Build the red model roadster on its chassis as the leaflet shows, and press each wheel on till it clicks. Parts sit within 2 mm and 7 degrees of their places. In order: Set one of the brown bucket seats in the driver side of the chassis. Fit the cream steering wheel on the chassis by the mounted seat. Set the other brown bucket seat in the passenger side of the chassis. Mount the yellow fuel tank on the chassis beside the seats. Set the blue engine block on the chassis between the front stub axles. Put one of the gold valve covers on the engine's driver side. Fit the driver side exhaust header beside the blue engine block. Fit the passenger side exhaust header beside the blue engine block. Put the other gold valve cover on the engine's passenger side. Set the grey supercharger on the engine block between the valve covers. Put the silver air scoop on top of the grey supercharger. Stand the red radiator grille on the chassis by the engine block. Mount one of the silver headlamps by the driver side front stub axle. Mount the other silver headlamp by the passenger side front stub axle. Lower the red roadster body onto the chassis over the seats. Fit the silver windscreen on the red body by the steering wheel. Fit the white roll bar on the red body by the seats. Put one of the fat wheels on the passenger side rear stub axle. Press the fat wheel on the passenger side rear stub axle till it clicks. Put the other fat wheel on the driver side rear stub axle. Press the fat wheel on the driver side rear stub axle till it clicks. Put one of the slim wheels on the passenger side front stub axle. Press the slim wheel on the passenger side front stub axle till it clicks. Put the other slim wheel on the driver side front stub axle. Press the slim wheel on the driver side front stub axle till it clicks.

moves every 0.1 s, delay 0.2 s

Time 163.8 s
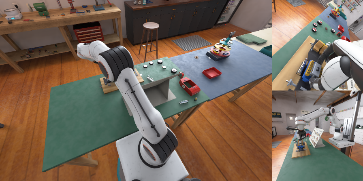C552 R447655416500600500592500539032t521530676i521602678m509564589r486561579l469560572e482559324

Rt500498500i500502500
Rt500495500i500505500m500499502r500499501l500499501
Rt500494500i500507500m500499507r500500505l501497504
Ri500505500m500497511r500498505l501497508
R501496499m500498511r500497509l501498505
R501485499m500500508r500499506
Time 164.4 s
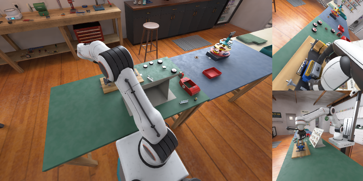C552 R447656416500600500592500539041t521524676i521609678m509563596r486560584l469557576e482559324

R505473501m500500505r500500505l500500502
R517468507496497502500r500500503
R531470514492494503500t500504500i500497500m500500502r500499504l501499505
R545473521489490505500t500506500i500491500
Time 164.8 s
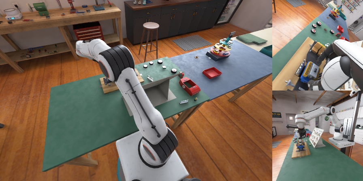C552 R450646417500600498592501540041t521523676i521609678m509561604r486558591l469556580e485556323

R555477525486487507500i500495500
R561483527486485509500t500505500i500496500
R562488527488483511500t500504500i500497500
R562492527490482512500t500504500
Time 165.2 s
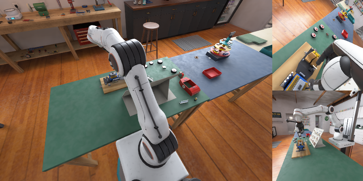C552 R468637425493598481584516552033t521529676i521603678m509562605r486557594l470555584e497553327

R562495527492481513500t501503500i501496500m500500499r500500499
R562499526496480513500i500499500m499500500r499500500
R562501525500479513500t500504499i500495499m500500499r500500499
R561503524504480512500t501511498i501489498m500500496r500500496l500501497
